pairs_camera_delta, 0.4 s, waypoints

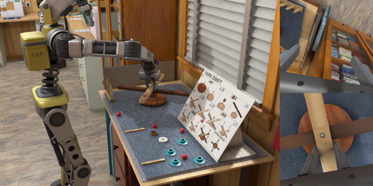R 67 -28 1800, 11 79 60, 95 10 -30, 29. L -326 -452 1981, 26 84 47, -43 -34 84, 110. Base. Camera 778, -2 -92 -39

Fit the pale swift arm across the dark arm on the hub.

R: position x=-1 y=+6 z=+2 rotation rx=+0.1 ry=+0.0 rz=+0.0 grip=-29 | L: position x=+0 y=+0 z=+0 | base forward=+0 left=+0 turn_left=+0.0
